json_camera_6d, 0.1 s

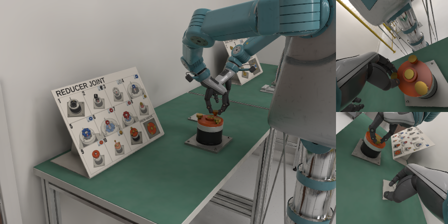R 237 -56 1527, -2 94 35, -88 15 -45, 10, tips 16 29 124, 15 65 126, 7 43 74. L 188 -6 1341, -2 93 36, -99 -8 13, 17, tips 15 -31 124, 24 -63 125, 6 -63 124. Base. Camera 589, 3 -93 -36
{"right": {"position": [0.237, -0.056, 1.527], "rotation": [0.472, 0.322, -0.821, -0.881, 0.146, -0.449], "gripper": 0.010, "thumb": [0.016, 0.029, 0.124], "index": [0.015, 0.065, 0.126], "middle": [0.007, 0.043, 0.074]}, "left": {"position": [0.188, -0.006, 1.341], "rotation": [-0.148, 0.355, -0.923, -0.989, -0.075, 0.129], "gripper": 0.017, "thumb": [0.015, -0.031, 0.124], "index": [0.024, -0.063, 0.125], "middle": [0.006, -0.063, 0.124]}, "base": [0.000, 0.000, 0.000]}

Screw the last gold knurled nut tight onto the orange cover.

{"right": {"position": [0.237, -0.057, 1.527], "rotation": [0.472, 0.322, -0.821, -0.881, 0.145, -0.449], "gripper": 0.011, "thumb": [0.016, 0.028, 0.124], "index": [0.015, 0.065, 0.125], "middle": [0.007, 0.043, 0.074]}, "left": {"position": [0.189, -0.006, 1.341], "rotation": [-0.387, 0.321, -0.864, -0.922, -0.163, 0.352], "gripper": 0.019, "thumb": [0.014, -0.029, 0.124], "index": [0.024, -0.063, 0.125], "middle": [0.006, -0.064, 0.124]}, "base": [0.000, 0.000, 0.000]}
